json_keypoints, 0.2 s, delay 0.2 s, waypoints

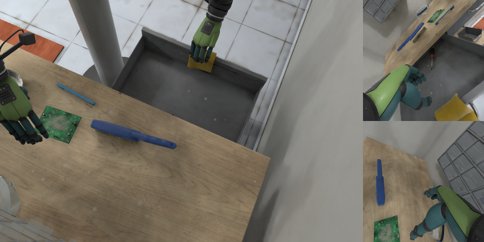R 588 -80 1125, 0 0 -100, 91 41 0, 96, tips 15 -12 123, 21 106 124, 4 106 125, -13 107 122, -28 104 102. L 300 402 939, 2 5 -100, -80 60 1, 43, tips 15 -18 125, 21 -76 125, 4 -76 125, -12 -76 122, -28 -78 109. Camera 905 225 1872, -34 8 -93, 10 99 5
{"right": {"points": [587.8, -80.0, 1245.1, 535.0, -103.9, 1125.1, 640.7, -56.2, 1125.0], "thumb": [14.9, -12.0, 123.1], "index": [21.1, 105.6, 124.2], "middle": [3.9, 106.3, 125.3], "ring": [-12.5, 106.7, 121.6], "little": [-28.1, 104.3, 102.2]}, "left": {"points": [297.3, 395.7, 1059.1, 274.3, 420.6, 939.7, 325.1, 382.7, 938.9], "thumb": [14.7, -17.6, 124.6], "index": [21.2, -75.9, 125.2], "middle": [4.2, -76.3, 125.0], "ring": [-12.3, -76.2, 121.6], "little": [-27.6, -77.9, 109.4]}}

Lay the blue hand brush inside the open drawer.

{"right": {"points": [588.3, -79.7, 1245.7, 535.5, -103.5, 1125.7, 641.2, -55.8, 1125.7]}, "left": {"points": [369.7, 335.5, 1088.9, 348.4, 362.2, 969.6, 400.2, 325.6, 969.0], "thumb": [14.4, -17.1, 123.9], "index": [21.2, -75.8, 125.1], "middle": [4.2, -76.2, 125.0], "ring": [-12.2, -75.5, 121.5], "little": [-27.6, -78.1, 109.4]}}
